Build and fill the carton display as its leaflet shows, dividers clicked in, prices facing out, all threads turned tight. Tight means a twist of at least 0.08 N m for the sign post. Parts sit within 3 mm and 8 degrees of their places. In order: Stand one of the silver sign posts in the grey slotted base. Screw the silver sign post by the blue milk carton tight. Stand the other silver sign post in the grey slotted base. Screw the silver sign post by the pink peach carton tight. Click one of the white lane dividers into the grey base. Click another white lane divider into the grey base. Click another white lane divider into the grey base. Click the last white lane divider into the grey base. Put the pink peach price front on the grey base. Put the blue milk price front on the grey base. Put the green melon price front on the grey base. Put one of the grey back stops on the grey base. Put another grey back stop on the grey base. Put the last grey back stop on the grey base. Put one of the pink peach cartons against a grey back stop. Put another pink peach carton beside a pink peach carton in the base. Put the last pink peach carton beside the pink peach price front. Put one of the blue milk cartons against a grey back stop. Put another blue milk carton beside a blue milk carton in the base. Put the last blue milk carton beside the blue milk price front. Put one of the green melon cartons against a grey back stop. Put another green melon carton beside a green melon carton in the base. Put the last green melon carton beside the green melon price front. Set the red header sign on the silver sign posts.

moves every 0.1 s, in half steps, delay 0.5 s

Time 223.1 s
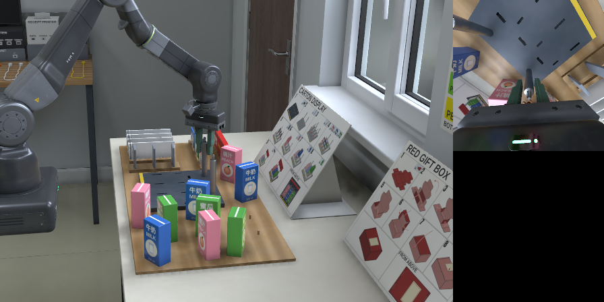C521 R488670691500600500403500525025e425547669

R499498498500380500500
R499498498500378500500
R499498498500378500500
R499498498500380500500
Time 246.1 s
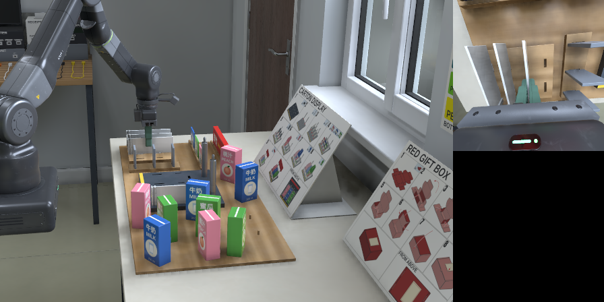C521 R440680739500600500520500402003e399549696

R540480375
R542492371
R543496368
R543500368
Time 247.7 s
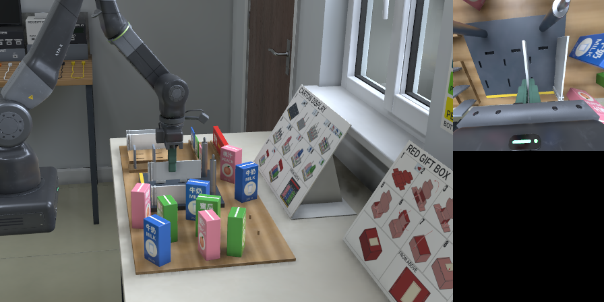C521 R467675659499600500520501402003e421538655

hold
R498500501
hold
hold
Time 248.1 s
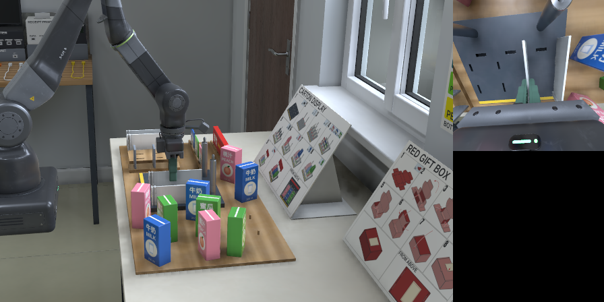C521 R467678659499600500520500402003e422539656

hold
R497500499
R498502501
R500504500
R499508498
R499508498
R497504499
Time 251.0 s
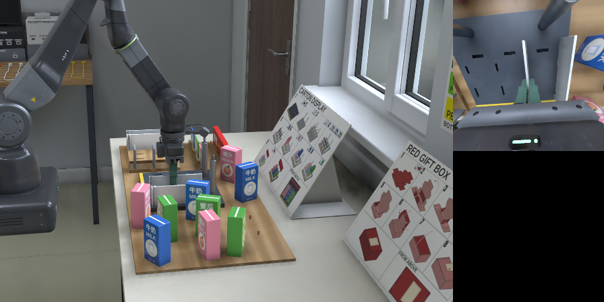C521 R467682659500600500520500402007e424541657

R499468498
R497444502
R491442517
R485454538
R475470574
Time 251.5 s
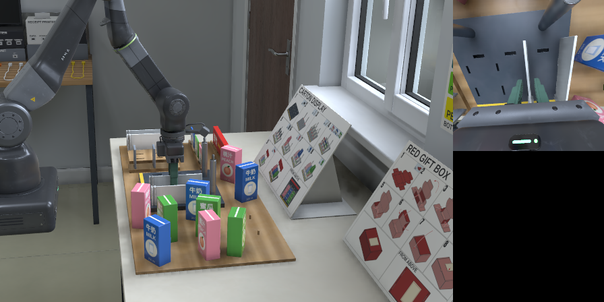C521 R467681659499600500520500402024e424541657

R465480605
R458490622
R457494627
R457498627
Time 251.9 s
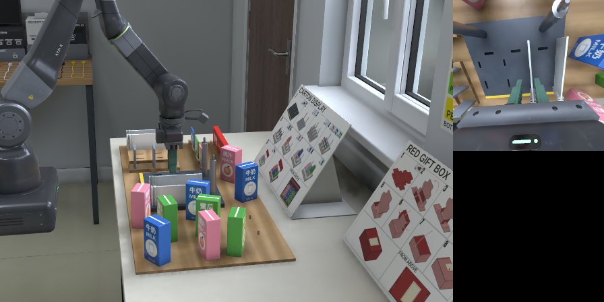C521 R466670663500600500520500402024e415535655

R457500627
R457500627
R457498627
R457500627
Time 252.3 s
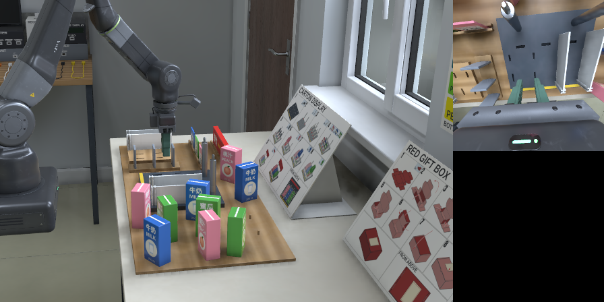C521 R458667688500600499520499402024e407534666

R457502627
R458506625
R462510616
R471516587
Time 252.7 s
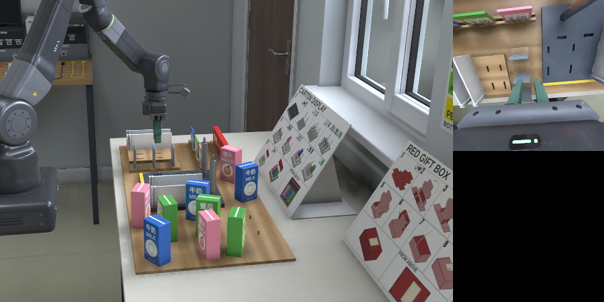C521 R450667712500600499520499402024e402537676

R480520555
R490512524
hold
hold
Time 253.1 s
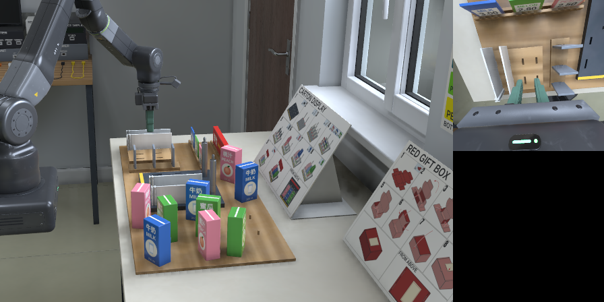C521 R440669742500600499520499402024e396545693

hold
hold
hold
hold
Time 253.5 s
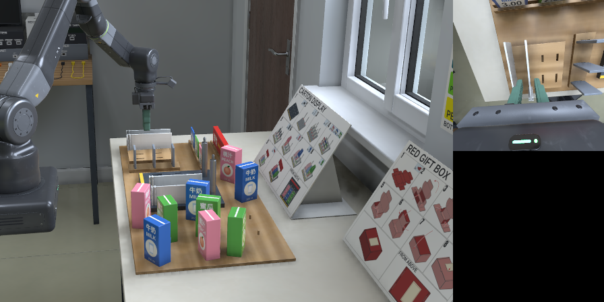C521 R437671750500600500520500402024e395549698

R500498496
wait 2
R499502498500500500491
R502522499
R502542499
R501552497
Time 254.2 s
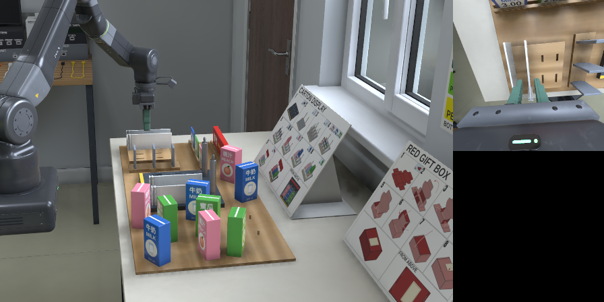C521 R437671750500600500520500402024e395548697

R501546497
R499526498
R499506498
hold
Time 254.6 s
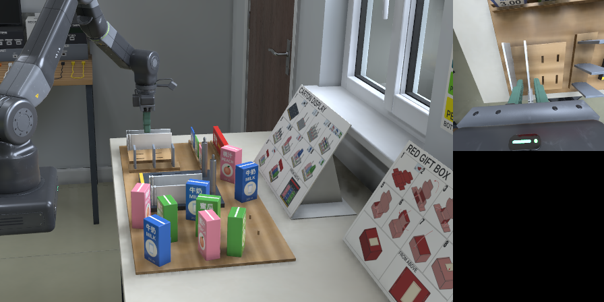C521 R438676750500600500520500402015e397551700

hold
R499498498502500499485
hold
R499498498500500500500
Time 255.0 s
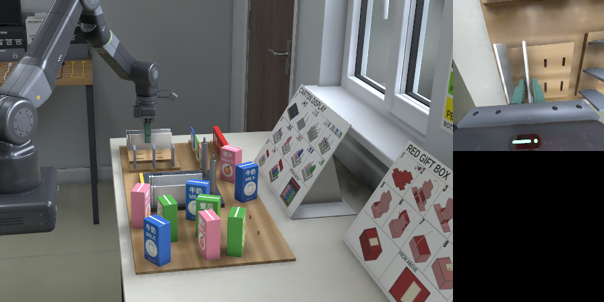C521 R438683750499600500520500402015e398555703

hold
hold
hold
hold
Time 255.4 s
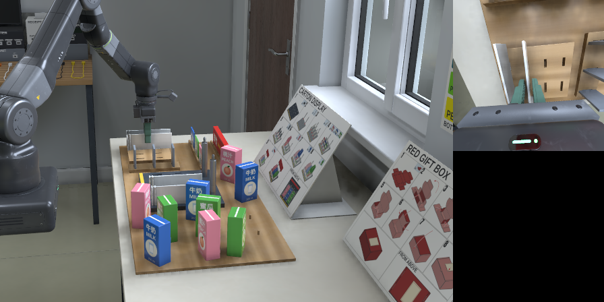C521 R438683750500600500520500402015e398554702

hold
R498484497
R498464497
R502440487
R509426475
R518428446
R526440419
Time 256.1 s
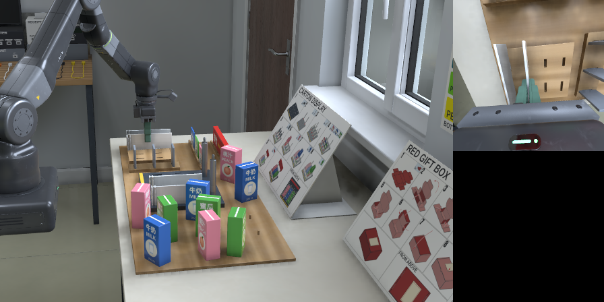C521 R438682750500600500520500402003e398554702

R534458396
R538474384
R542488378
R542494378
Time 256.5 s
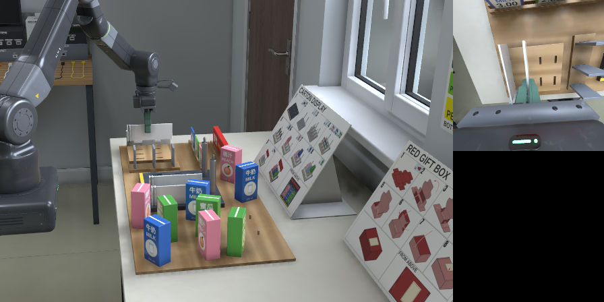C521 R439672747500600500520500402003e396548696

R542498378
R541502376
R542512378
R540524383
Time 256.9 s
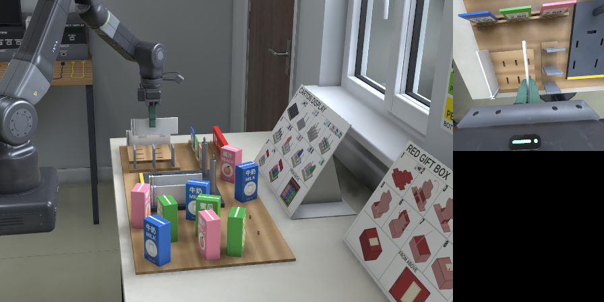C521 R447662724500600501520501402003e399537678

R535544398
R527558421
R517562452
R506554478
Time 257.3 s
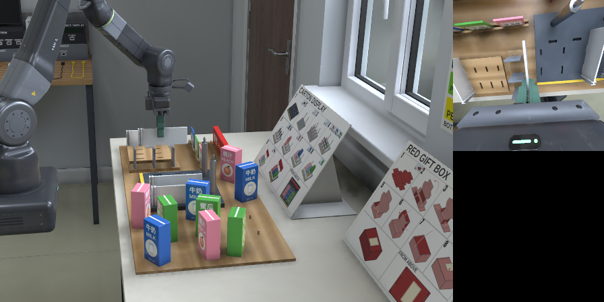C521 R456662697499600501520501402003e404533667

R501530493
R498508497
hold
hold
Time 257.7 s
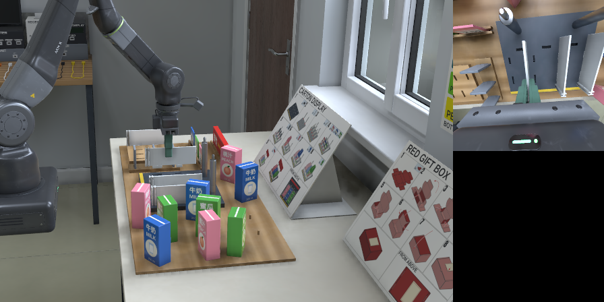C521 R463672678499600501520501402003e415538664

hold
hold
R498500501
hold
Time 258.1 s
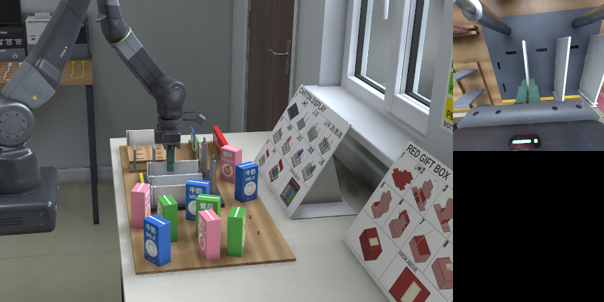C521 R464678676500600500520500402003e418540665

hold
R497498499
hold
hold
R499500498
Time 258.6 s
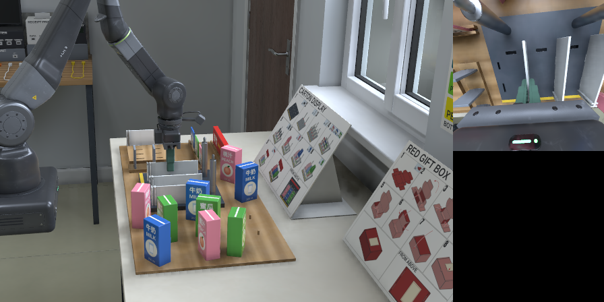C521 R464678677500600500520500402003e418540665

R499502498
R499504498
R499508498
R499508498
R499504498
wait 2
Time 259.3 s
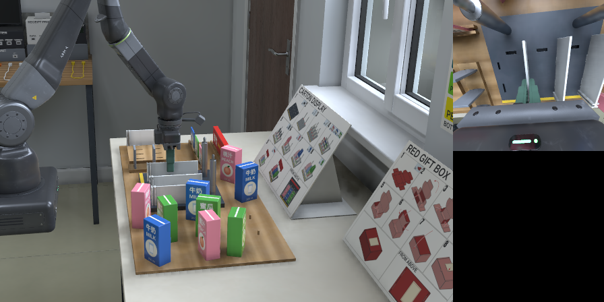C521 R464679677500600500520500402003e418540666

R497506499
R497512499
R499514498
R499516498
hold
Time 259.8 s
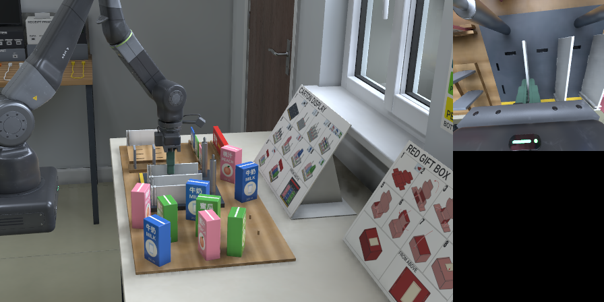C521 R464680677500600500520500402003e419541666

hold
R497506499
R497498499
R497496499
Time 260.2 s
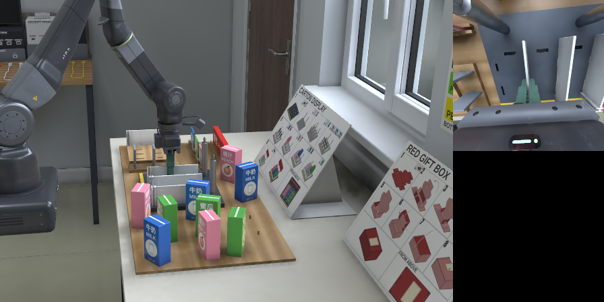C521 R464681677500600500520500402003e420542667

hold
hold
R497496499500500500521
hold
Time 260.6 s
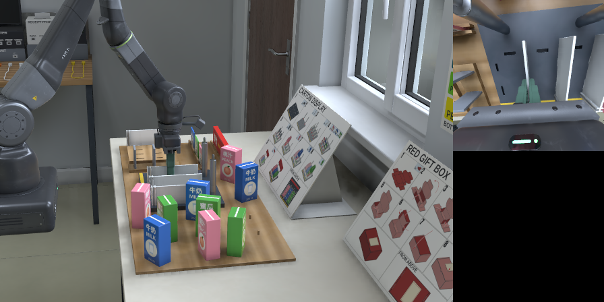C521 R464681677500600500520500402003e420542667

hold
hold
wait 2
R499484498
R499458498
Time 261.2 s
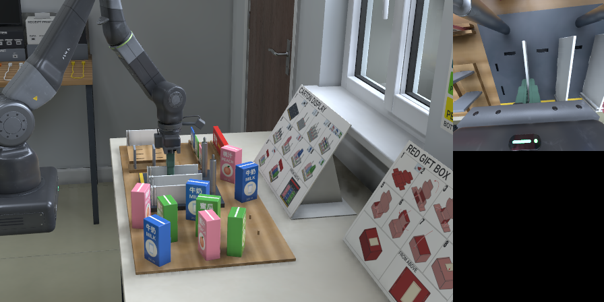C521 R464681677500600500520500402012e420542667

R496444505
R493448516
R485460543
R472472577
R464482603
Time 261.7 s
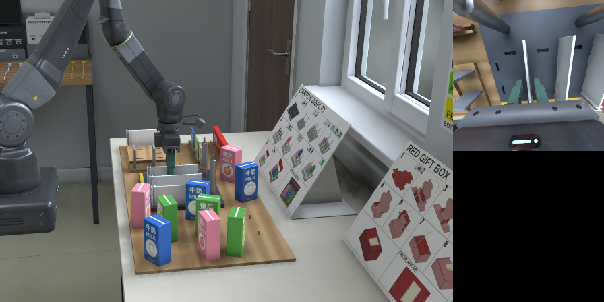C521 R464679677500600500520500402024e417539665

R459490615
R459496619
R456498618
R456498618
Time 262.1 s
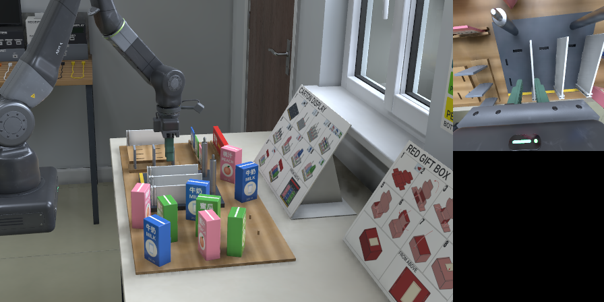C521 R462669683500600500520500402024e409535666

R458498618
R458500618
R459500619
R458504618
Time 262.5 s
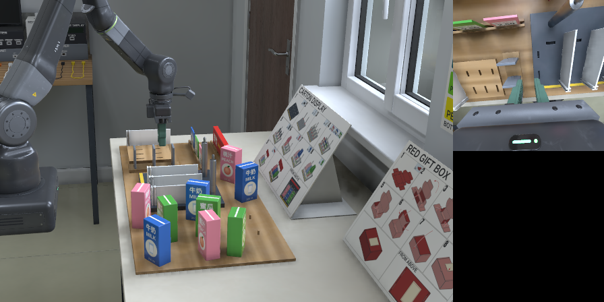C521 R454667705500600499520499402024e404537674

R461508614
R466514595
R475518567
R486516536
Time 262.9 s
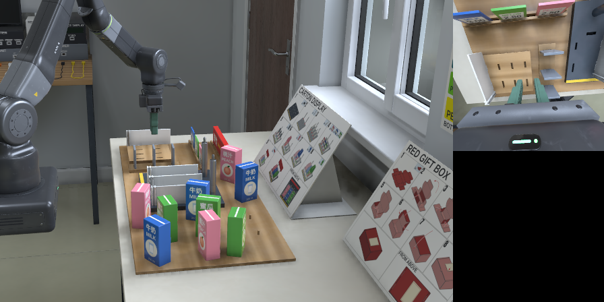C521 R444667734500600499520499402024e397543690

R495508512
hold
hold
hold
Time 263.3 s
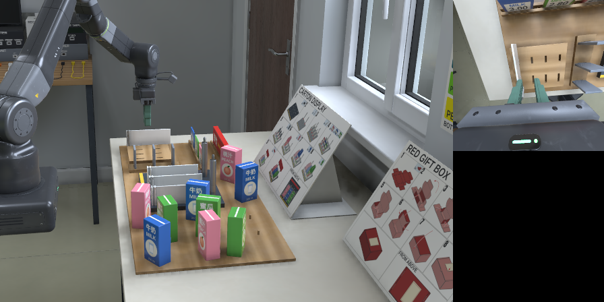C521 R436670757500600499520499402024e394551701

hold
hold
hold
R498496497
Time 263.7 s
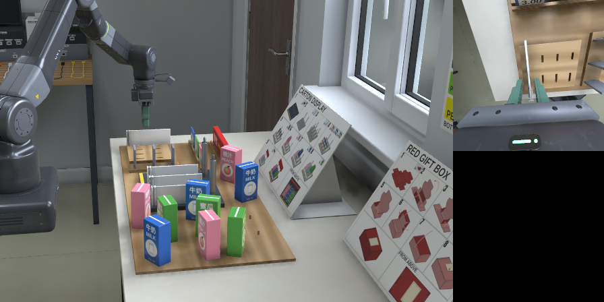C521 R435672760500600500520500402024e394553703

hold
R499498498
hold
R499502498500500500491
R501522497
R503542496
R503550498
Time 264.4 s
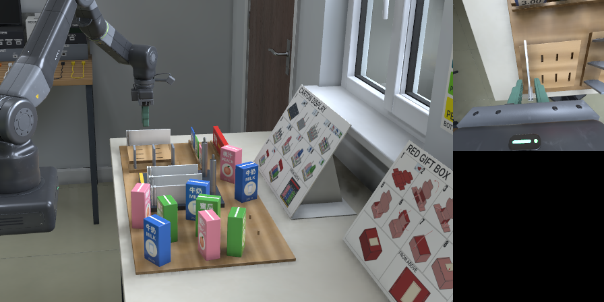C521 R435671760500600500520500402024e394552702

R501546497
R499526498
R499508498
hold
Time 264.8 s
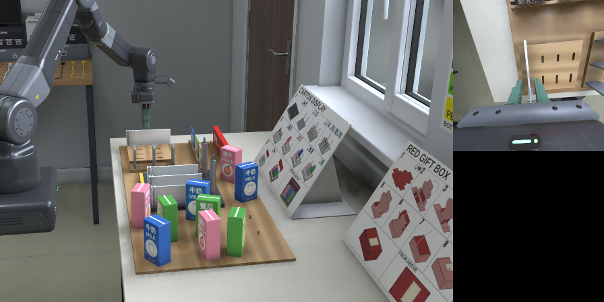C521 R436676760500600500520500402015e395555704

hold
R499498498500500500485
hold
hold
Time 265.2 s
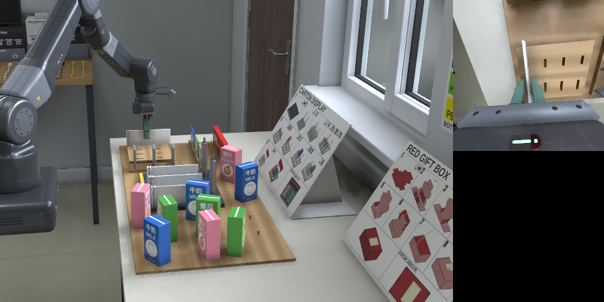C521 R436683760500600500520500402015e396559707

hold
hold
hold
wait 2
R498480497
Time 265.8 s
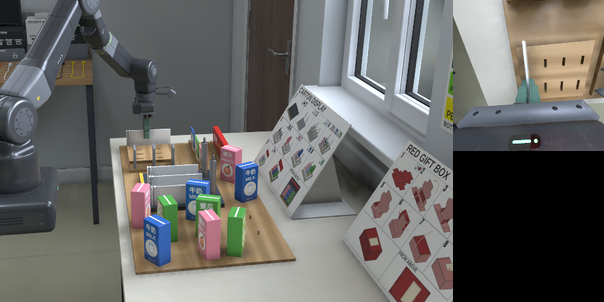C521 R436683760500600500520500402003e396559707

R500460496
R503436485
R509424467
R522426437
R533440408
R539460386
R542478375
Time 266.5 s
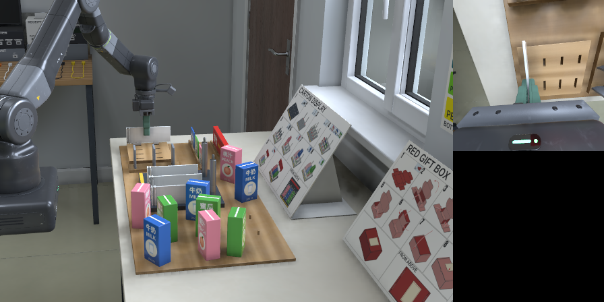C521 R436677759500600500520500402003e395554703

R545492372
R547498371
R547508371
R544520374
